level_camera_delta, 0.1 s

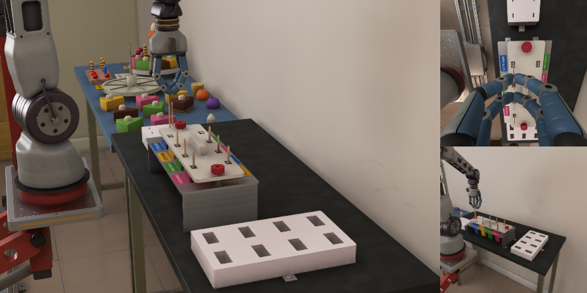R -133 443 1627, 0 100 1, 95 0 31, 0, tips 19 -5 146, 18 7 146, -18 5 145, -18 -5 145. Camera 698, 0 35 94, 100 1 0

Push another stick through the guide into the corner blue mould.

R501511497499500500500t500523486i500467478m500470480r500530480
